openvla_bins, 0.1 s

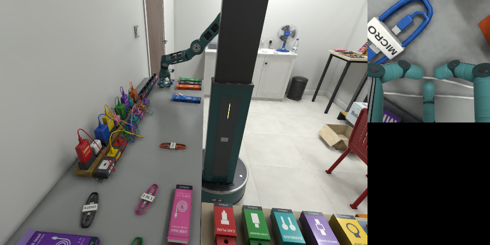R -154 -286 1563, -1 85 53, 25 52 -82, 18, tips 0 -17 136, 15 9 136, -15 8 136. Base. Camera 580, 1 -85 -53

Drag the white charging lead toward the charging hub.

128 128 128 128 128 128 19 128 128 128 128 128 128 128 128 128 128 128 128
